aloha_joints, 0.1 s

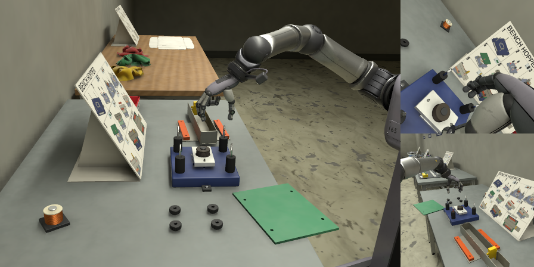R joints 126 26 55 69 -84 -64 56, 650 -143 172, 0 0 -100, 96 -28 0, 60, tips 13 3 104, 20 75 105, 5 75 105, -8 34 55. Torso joints 635. Base. Camera 1077 740 522, -37 -85 -38, -92 38 4
[2.195, 0.455, 0.957, 1.202, -1.472, -1.118, 0.980, 0.75, 0.013, 0.003, 0.104, 0.020, 0.075, 0.105, 0.005, 0.075, 0.105, -0.008, 0.034, 0.055, 0.635, 0.000, 0.000, 0.000]

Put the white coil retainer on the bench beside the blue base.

[2.188, 0.459, 0.953, 1.205, -1.477, -1.108, 0.983, 0.76, 0.013, 0.002, 0.104, 0.020, 0.077, 0.106, 0.005, 0.077, 0.105, -0.008, 0.034, 0.055, 0.635, 0.000, 0.000, 0.000]
